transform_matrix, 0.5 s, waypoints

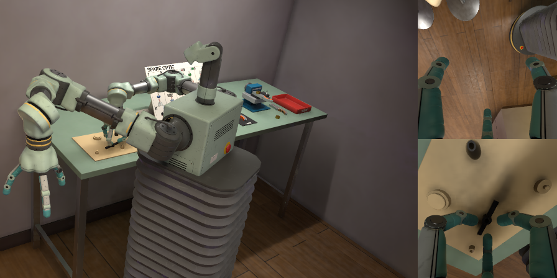R 493 -130 21, 0 0 -100, -99 16 0, 36, tips 0 -26 133, 23 13 132, -22 13 132. L 187 580 257, 0 0 -100, 0 -100 0, 142, tips 0 82 147, 71 -41 147, -71 -41 147. Base. Camera -564 1287 987, 35 -82 -45, -87 -46 18
right matrix: -0.162 -0.987 0.002 0.493 -0.987 0.162 -0.004 -0.130 0.003 -0.002 -1.000 0.021; gripper: 0.036; thumb: 0.000 -0.026 0.133; index: 0.023 0.013 0.132; middle: -0.022 0.013 0.132
left matrix: 1.000 0.000 -0.002 0.187 0.000 -1.000 -0.002 0.580 -0.002 0.002 -1.000 0.257; gripper: 0.142; thumb: 0.000 0.082 0.147; index: 0.071 -0.041 0.147; middle: -0.071 -0.041 0.147
base: 0.000 0.000 0.000

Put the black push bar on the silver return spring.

right matrix: -0.061 -0.998 0.001 0.492 -0.998 0.061 -0.005 -0.130 0.005 -0.001 -1.000 0.002
left matrix: 1.000 0.000 -0.002 0.187 0.000 -1.000 -0.001 0.580 -0.002 0.001 -1.000 0.257
